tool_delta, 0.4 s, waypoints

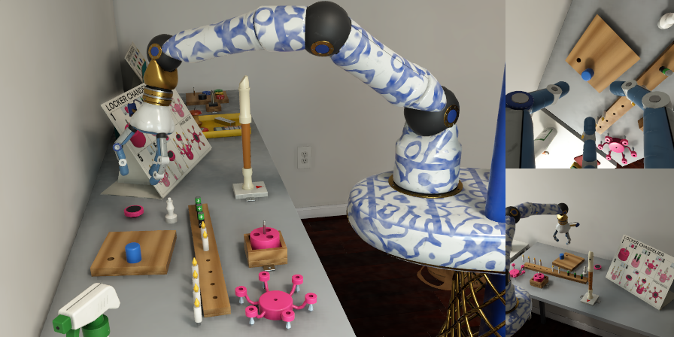R -243 419 1060, -24 96 -16, 95 27 16, 62, tips 0 -39 146, 34 19 147, -34 20 146. Camera 623, -1 37 93, 100 3 0

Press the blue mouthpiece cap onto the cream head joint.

R471493621513493504501t500500500i500500500m499501500
